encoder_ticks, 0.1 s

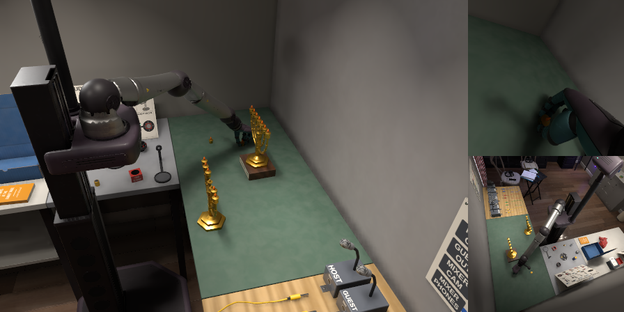R joints -43 103 -18 31 18 11 7, 624 441 17, 1 0 -100, 87 50 0, 15, tips 15 30 124, 24 59 126, 6 61 125, -10 40 66, -22 39 60. Torso joints 884. Base. Camera 205 -1036 1024, 20 79 -58, 97 -24 0
1554,3223,1845,2396,2249,2170,2128,15,15,30,124,24,59,126,6,61,125,-10,40,66,-22,39,60,884,0,0,2048

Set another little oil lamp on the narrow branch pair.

1554,3222,1845,2396,2249,2170,2128,0,17,47,119,22,52,123,6,55,122,-10,40,63,-21,39,57,884,0,0,2048
